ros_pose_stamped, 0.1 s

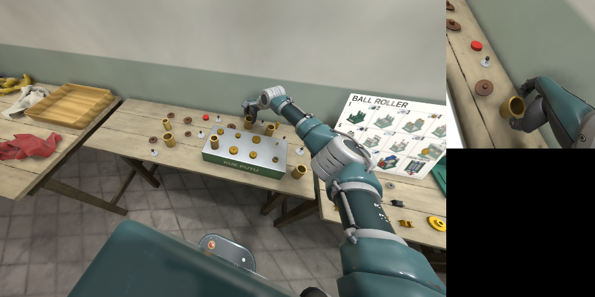R 709 104 72, 0 1 -100, 78 63 0, 55, tips 15 12 124, 23 82 125, 6 82 125, -10 40 66, -22 39 59. Base. Camera 122 25 618, 53 21 -82, 36 -93 0
pose: {position: {x: 0.7088, y: 0.1045, z: 0.0716}, orientation: {x: -0.430, y: -0.903, z: -0.004, w: 0.004}}
gripper: {position: 0.0549}
thumb: {thumb_x: 0.0151, thumb_y: 0.0121, thumb_z: 0.1243}
index: {index_x: 0.0235, index_y: 0.0820, index_z: 0.1252}
middle: {middle_x: 0.0063, middle_y: 0.0821, middle_z: 0.1253}
ring: {ring_x: -0.0098, ring_y: 0.0402, ring_z: 0.0656}
little: {little_x: -0.0216, little_y: 0.0394, little_z: 0.0594}
base: {forward: 0.0000, left: 0.0000, turn_left: 0.000}

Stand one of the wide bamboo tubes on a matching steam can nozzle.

pose: {position: {x: 0.7083, y: 0.1041, z: 0.0579}, orientation: {x: -0.430, y: -0.903, z: -0.004, w: 0.003}}
gripper: {position: 0.0463}
thumb: {thumb_x: 0.0151, thumb_y: 0.0171, thumb_z: 0.1243}
index: {index_x: 0.0235, index_y: 0.0770, index_z: 0.1251}
middle: {middle_x: 0.0063, middle_y: 0.0771, middle_z: 0.1253}
ring: {ring_x: -0.0098, ring_y: 0.0403, ring_z: 0.0658}
little: {little_x: -0.0214, little_y: 0.0395, little_z: 0.0593}
